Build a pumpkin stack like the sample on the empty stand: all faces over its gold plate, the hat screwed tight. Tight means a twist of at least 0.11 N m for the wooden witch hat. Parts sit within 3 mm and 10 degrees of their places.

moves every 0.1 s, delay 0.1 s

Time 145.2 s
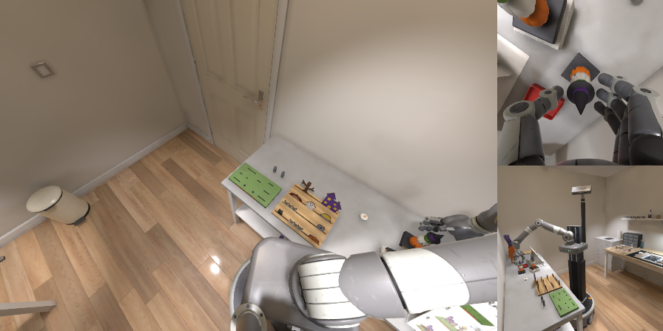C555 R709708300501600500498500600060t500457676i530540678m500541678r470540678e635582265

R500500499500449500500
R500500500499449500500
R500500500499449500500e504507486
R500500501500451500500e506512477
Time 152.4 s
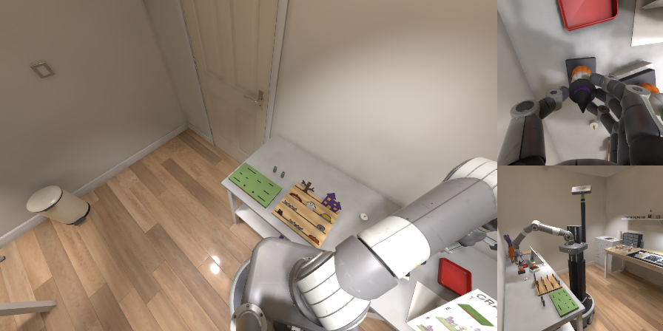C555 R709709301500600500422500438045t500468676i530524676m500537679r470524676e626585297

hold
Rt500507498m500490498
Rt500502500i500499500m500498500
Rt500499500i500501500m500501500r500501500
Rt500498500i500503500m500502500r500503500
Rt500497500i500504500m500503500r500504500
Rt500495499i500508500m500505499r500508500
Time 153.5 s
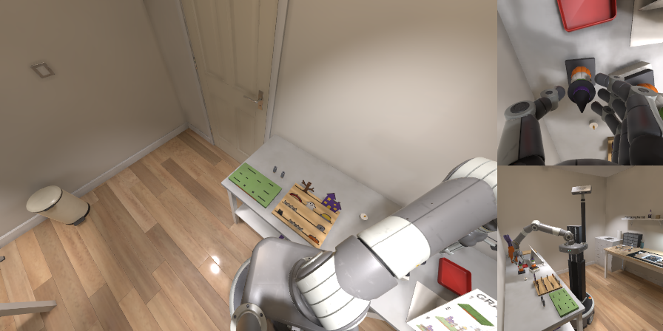C555 R709708301500600500422500438062t500459675i530536677m500544678r470536677e626585297

Rm500497500
hold
hold
hold
R500489500t500498500i500502500m500501500r500502500
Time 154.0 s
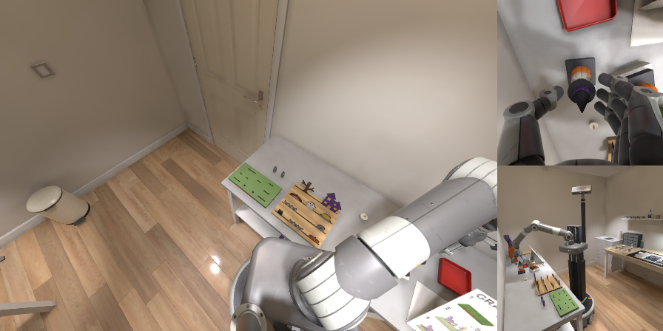C555 R709708301500600500422500438061t500457676i530540678m500541678r470540678e626585297

R499477499t500497500i500503500m500503500r500503500
R496465499i500503500
R493458498m500502500
R486457496
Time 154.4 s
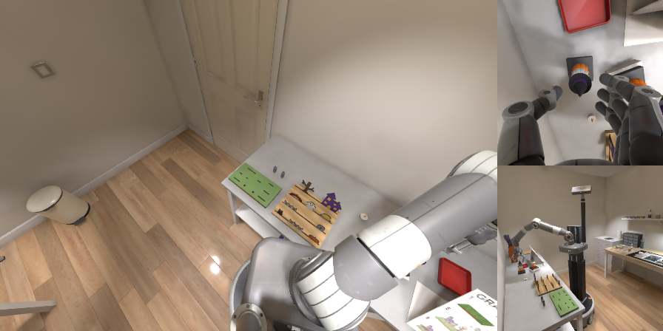C555 R708697301501600500422501438065t500455676i530543678m500543678r470543678e623579297

R481462495
R481472495
R485482496
R492492498
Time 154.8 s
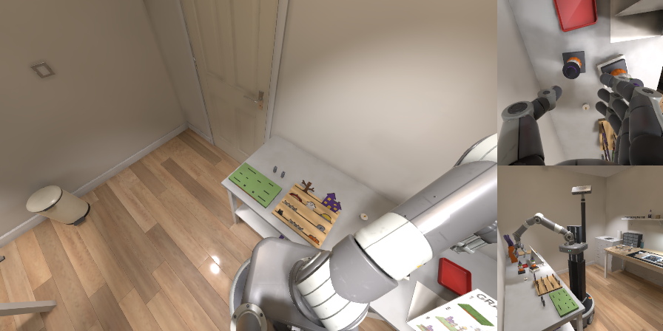C555 R701682298501600500422501438065t500455676i530543678m500543678r470543678e615566296

hold
hold
hold
hold
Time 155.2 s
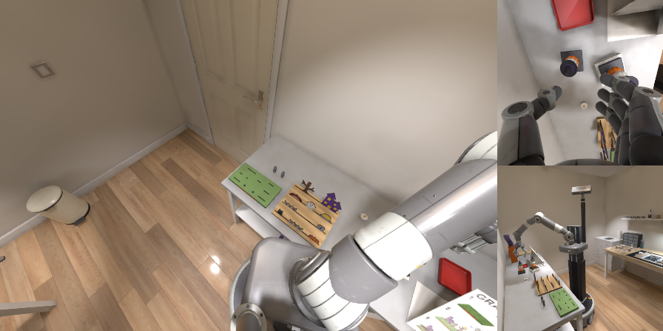C555 R699681298500600500422500438065t500455676i530543678m500543678r470543678e613564296

hold
hold
hold
hold
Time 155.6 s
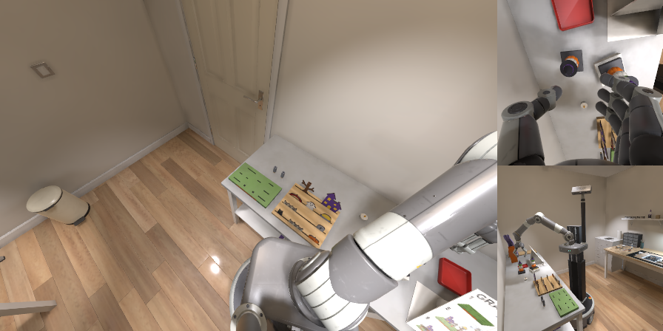C555 R700681298500600500422500438065t500455676i530543678m500543678r470543678e613564296

hold
hold
hold
hold
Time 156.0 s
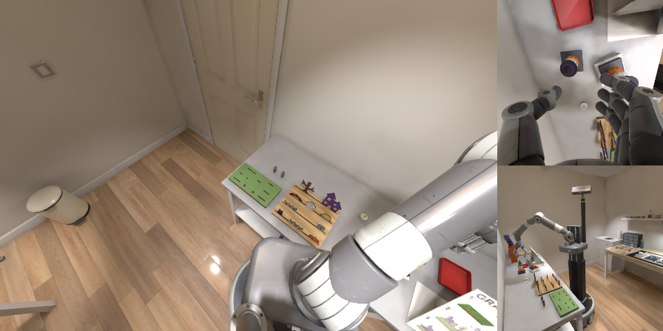C555 R700681298500600500422500438065t500455676i530543678m500543678r470543678e613564296

done
